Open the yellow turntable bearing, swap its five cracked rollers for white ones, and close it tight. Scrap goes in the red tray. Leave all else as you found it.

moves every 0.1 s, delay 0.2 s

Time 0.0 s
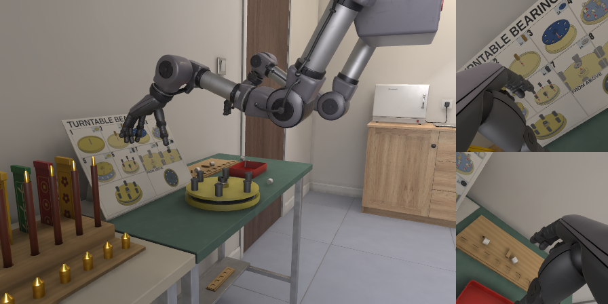C511 R512526590500600500412500548096t515488623i526605624m505606625r484606622l460602603e589514535 L443538491500600500588500452096t515512623i526395624m505394625r484394622l460398603e536510451

hold
B499500502
B497498509
B495497518
B492495527
B490493535
B487491544
B485490551
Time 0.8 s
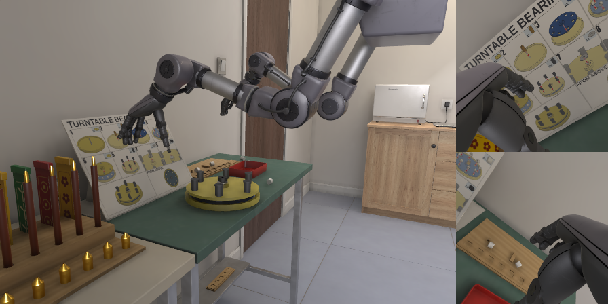C511 R508526586500600500410500544096t515488623i526605624m505606625r484606622l460602603e588514534 L444538484500600500590500456096t515512623i526395624m505394625r484394622l460398603e539510448

B483488559
B482487564
B480486571
B479485574
B478484580
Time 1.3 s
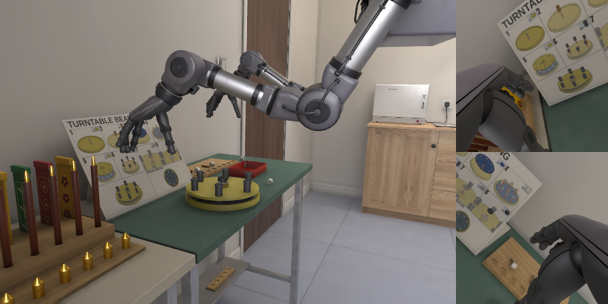C511 R495526568500600500403500526096t515488623i526605624m505606625r484606622l460602603e583514532 L452538455500600500597500474096t515512623i526395624m505394625r484394622l460398603e553510439

B477483583
B477483583
B476483585
B476483584
B477483583
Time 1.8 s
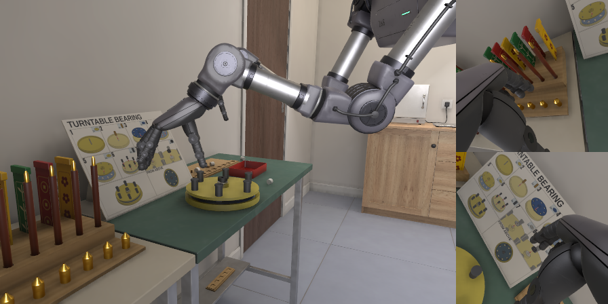C511 R483526536500600500400500497096t515488623i526605624m505606625r484606622l460602603e577514528 L474538416500600500600500503096t515512623i526395624m505394625r484394622l460398603e575510429

B477483582
B478484579
B479485574
B480486569
B482487565
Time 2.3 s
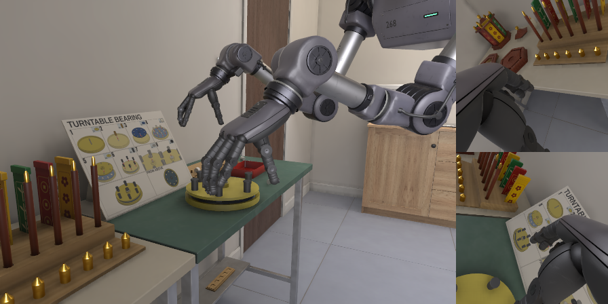C511 R481526501500600500406500467096t515488623i526605624m505606625r484606622l460602603e573514521 L508538384500600500594500533096t515512623i526395624m505394625r484394622l460398603e601510426

B484489557
B486491550
B488492543
B490494534
B492495525
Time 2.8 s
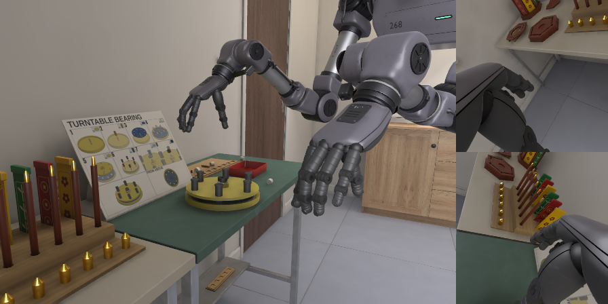C511 R486526475500600500416500446096t515488623i526605624m505606625r484606622l460602603e572514516 L539538367500600500584500554096t515512623i526395624m505394625r484394622l460398603e620510430

B495497517
B498498508
hold
hold
hold
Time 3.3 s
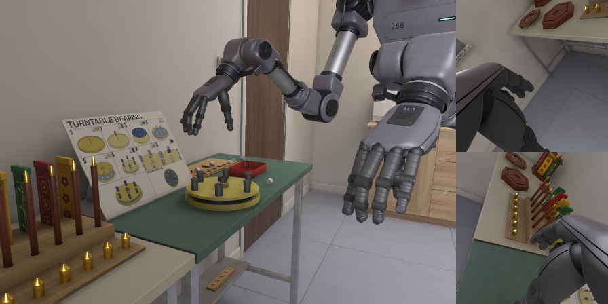C511 R489526466500600500420500439096t515488623i526605624m505606625r484606622l460602603e571514514 L552538363500600500580500561096t515512623i526395624m505394625r484394622l460398603e626510432

hold
hold
R502504506500505500500t500501500i500499500m500499500r500499500l500499500
R505508514500511500500t500504501i500496501m500495500r500496500l501497502
R511515527500521500500t500507501i499493501m500492500r501492500l501495503
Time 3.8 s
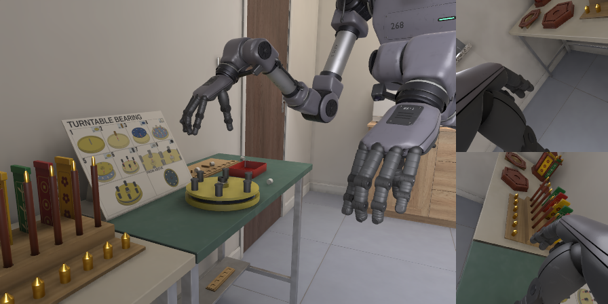C511 R489526466500600500420500440096t515488623i526605624m505606625r484606622l460602603e571514514 L552538363500600500580500560096t515512623i526395624m505394625r484394622l460398603e626510432

R515520539500531500500t500509501i499491501m500490500r501490500l502493504
R519524550500540500500t500510500i499490500m500490500r501490500l502493503
R520524555500544500500t500511500i499490500m500490500r501490500l502493503
R520523554501544500500t500511500i499490500m500490500r501490500l502493502
R518523552501542500500t500511500i499490500m500489500r501490500l502491501
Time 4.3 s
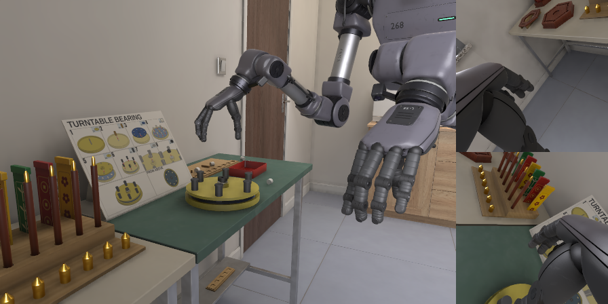C511 R496534482500600499402500480081t515499624i525594626m505595625r485595622l462594607e585519521 L552538363500600500580500560096t515512623i526395624m505394625r484394622l460398603e626510432

R515523542501534500500t500506500i500497500m500495500r500495500
R511523532501526500500t500504500i500497500m500495500r500495500l501495500
R506522517501515500500t500503500m500499500l501497500
R503521507t501516498i499491499m500495499
R501513502t500501500i500498500m500498500
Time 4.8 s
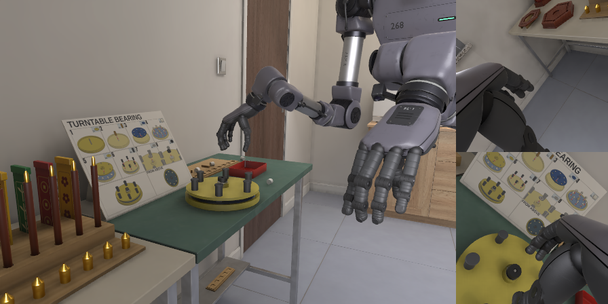C511 R505546505500600500411500545056t515512624i524583626m505582625r486582622l465582609e597521532 L552538363500600500580500560096t515512623i526395624m505394625r484394622l460398603e626510432

R500505500500500500500t500507499i500495499m500496499
R500500500t499493501i500502500m500501501
hold
R500500500500501500500t500499500i500499500m500499500r500498500l501498500
R497503500500507500500t500502500i500499500m500499500r500495500l501495500
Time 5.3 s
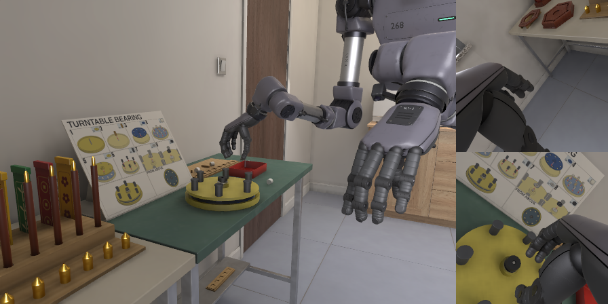C511 R506552507500600500413500550043t515520624i523576625m505578625r486580622l465580609e598521533 L552538363500600500580500560096t515512623i526395624m505394625r484394622l460398603e626510432

R494506501500516500500t501509499i500496500m500498499l501496500
R488511502500530499500t500501500i500499500m500499500r500499500l500499500
R484516504500542499500t500503500i500498500m500499500r500499500l500499500
R481517504500547500500t500511498i500494499m500496499
R482516505500546501500t500498500i500499500m500498500
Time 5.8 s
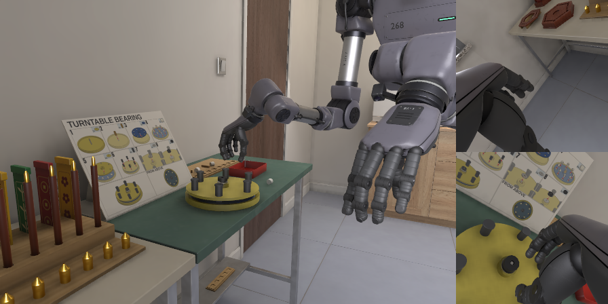C511 R504554508500600500428500569040t516521624i523575625m505577625r487576622l466576609e593521529 L552538363500600500580500560096t515512623i526395624m505394625r484394622l460398603e626510432

R486513504501536500500
R491509502501523500500i500503501
R496505501500512500500
hold
hold
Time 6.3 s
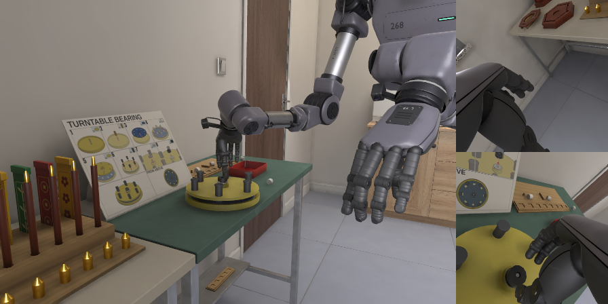C511 R496562510500600500489500599040t515519624i523574625m505575625r487575622l466575609e573516519 L552538363500600500580500560096t515512623i526395624m505394625r484394622l460398603e626510432

hold
R499510501
R499519502
R499520502
R499514500t500502500i500497499m500499500r500498500l500498500
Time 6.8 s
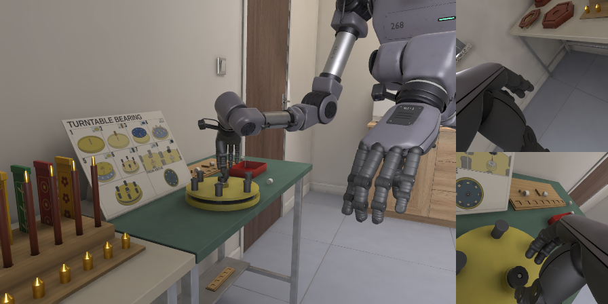C511 R496564510500600500492500600041t515519624i523575626m505575625r487575622l466575609e572516519 L552538363500600500580500560096t515512623i526395624m505394625r484394622l460398603e626510432

R500509500t500505500i499494499m500495500r500494500l501495500
R500504500t500508500i499491500m500492500r501491500l502492500
R500501500500499500500t500510500i499491500m500490500r500495500l501495500
Rt500503500i500499500m500499500r500496500l501496500
R500500499500498500500t501510497i500497498m500500499
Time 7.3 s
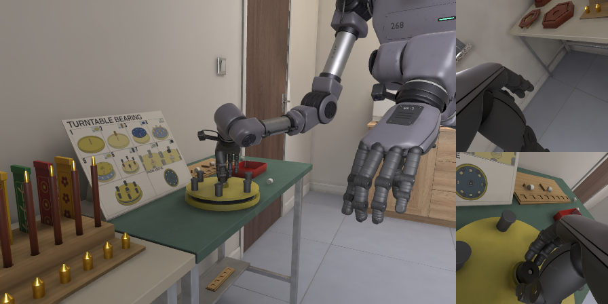C511 R495571511500600500492500600034t515522624i523570625m505572625r487571622l467572609e572516519 L552538363500600500580500560096t515512623i526395624m505394625r484394622l460398603e626510432

R500500499500495500500t502518494i499493497m500498498
R500500500500486500500t501516495m500496498
R500500501500475500500t501515496i499489498m500493498r500497500l501497500
R501500501500460500500
R501500500500447500500t501518495i499488497m500493498
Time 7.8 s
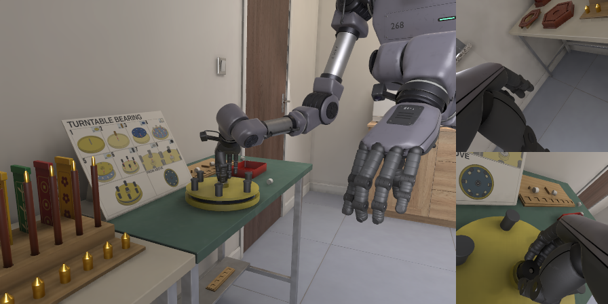C511 R496571511500600500482500598024t516529623i522568625m505569625r488566622l468566609e574517520 L552538363500600500580500560096t515512623i526395624m505394625r484394622l460398603e626510432

R502500501499441501500t502521493i499487496m500493498
R502500501499439501500t502524492i499486496m500492498
R502500501500439500500
R501500501500440500500
R501500502499439500500m500492497
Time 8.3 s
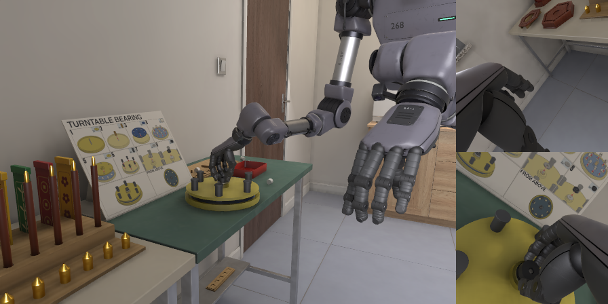C511 R496571511500600500416500555024t515529624i522567625m505568625r488563622l468563609e591521538 L552538363500600500580500560096t515512623i526395624m505394625r484394622l460398603e626510432

R501500502499440500500
R500500502499441499500
R500500502499443499500
R500500502499443499500
R499500503499441499500
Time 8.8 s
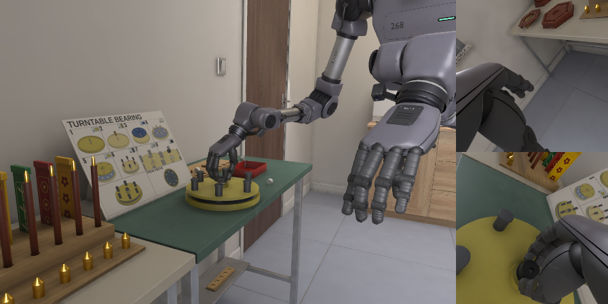C511 R497571511500600501419500441023t515529624i522567625m505568625r488563622l468563609e586513566 L552538363500600500580500560096t515512623i526395624m505394625r484394622l460398603e626510432

R499500502500442498500
R499500502500441498500
R498500501500439498500
R498500501500440498500t502519493i499487496m500492497
R499499500500449498500t501508498i500494499m500497499
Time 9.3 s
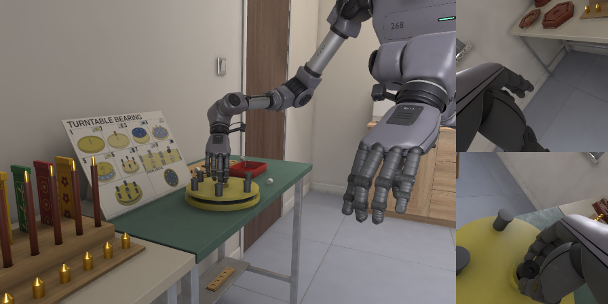C511 R496571512499600501510501401023t515529624i522567625m505569625r488563622l468563609e563504567 L552538363500600500580500560096t515512623i526395624m505394625r484394622l460398603e626510432

R499499500500461499500t500499500i500499500m500500501
R500499500501486499500i500501500m500501500r500501500l500501500
R501500500501514499500t499499500r500502500
R501501501501538499500i500501500m500501500l500502500
R502500501500553500500t500499500i500502500m500503500r500503500l499503500
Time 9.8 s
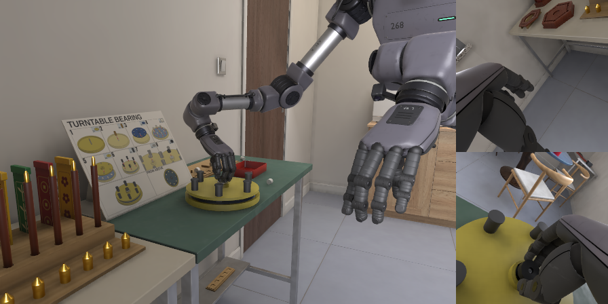C511 R496570512499600499576500435027t516527624i522569626m505570626r488563622l468564609e550504545 L552538363500600500580500560096t515512623i526395624m505394625r484394622l460398603e626510432

R502500500500559500500t500496500i500504500m500504500r500504500l499504500
R502500500499561500500t500497500
R502500498499560500500i500501500
R502500497499559500500t500498500i500499500m500499500r500504500l499504500
R501500497499558501500t500497500r500505500l499505500
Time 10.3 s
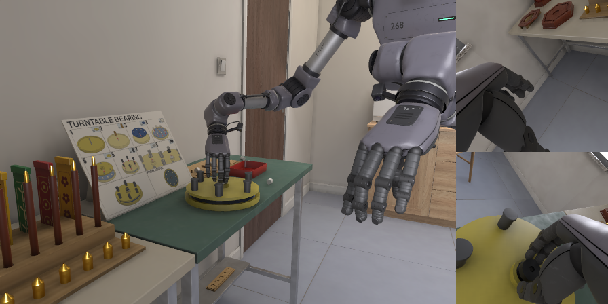C511 R496571512500600502497502400034t515524624i523573626m505574625r487568622l468568609e565504569 L552538363500600500580500560096t515512623i526395624m505394625r484394622l460398603e626510432

R500499497499558501500m500498500
R500500498499559501500
R500501498500559501500
R499501498501560501500
R498500498501561501500
